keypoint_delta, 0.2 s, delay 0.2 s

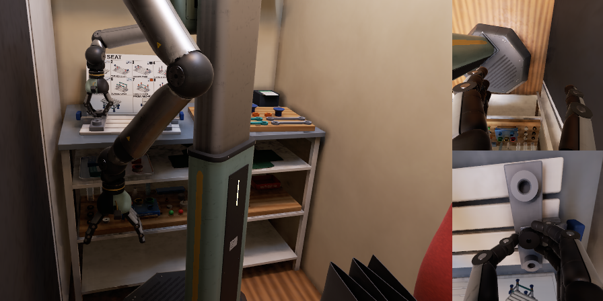R -506 437 1528, 0 100 1, -98 1 -21, 29, tips 0 -22 144, 23 15 145, 0 24 147, -23 16 145. L -279 630 920, -1 100 -2, -96 -1 -29, 126, tips 0 76 145, 23 -74 147, 0 -74 147, -23 -74 147. Base. Camera 1301, 2 35 94, 100 -6 0

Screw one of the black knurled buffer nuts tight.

R499501498479500468523499534t500508498i500500500m500489498r500499500 L500500500 B500500500
